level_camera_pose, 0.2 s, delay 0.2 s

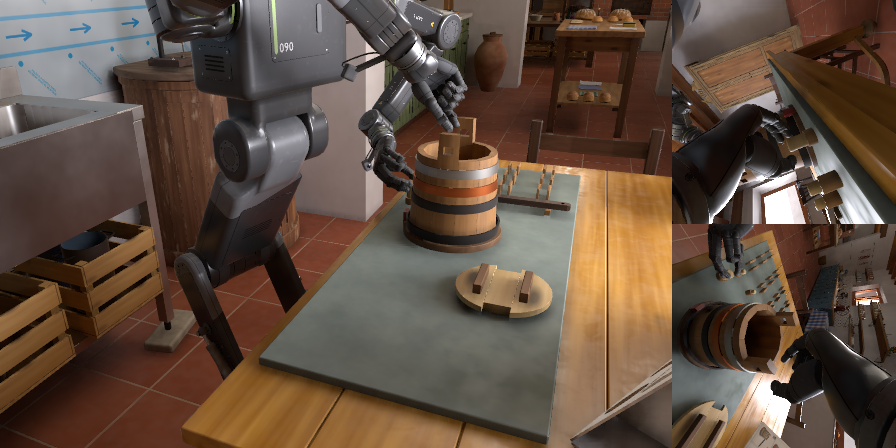R 205 254 1012, 50 82 -29, 41 7 91, 20, tips 15 22 124, 15 71 126, 6 43 74, -10 40 66, -21 39 60. L 167 453 1244, 72 37 -58, 63 0 78, 28, tips 15 -25 124, 24 -68 125, 6 -68 126, -10 -40 66, -22 -39 59. Base. Camera 1315, -1 41 91, 100 2 0
R551563503550582471541507591020t500500500i500500500m500500500r500500500l500500500 L542613561572537442563500578028t500500500i500500500m500500500r500500500l500500500 B500500500

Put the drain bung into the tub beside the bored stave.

R551563503550582471541507591019t500500499i500499499m500501500r499500500l500501499 L542617561572537442563500578015t501493499i499506499m500506499r501500500l500500499
